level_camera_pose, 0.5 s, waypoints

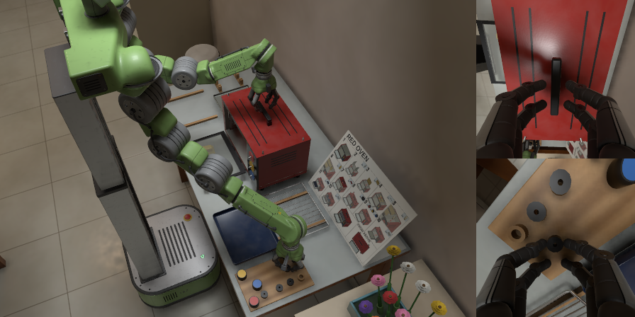R 120 1427 676, 0 100 0, -95 0 31, 25, tips 19 -21 147, 18 20 146, -18 16 147, -18 -16 146. L 50 1140 1218, 0 100 0, 92 0 39, 29, tips 19 22 147, 18 -22 147, -18 -22 146, -18 22 146. Base. Camera 1442, -3 77 64, 100 5 0
R530857419500600500405500531025t500500500i500500500m500500500r500500500 L512785554500600500592500539029t500500500i500500500m500500500r500500500 B500500500

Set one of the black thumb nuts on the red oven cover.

R529845421501600500405500530004t500514496i500481494m500485494r500515494 L497778583500600500558500581034t500503500i500497500m500496500r500504500 B500500499
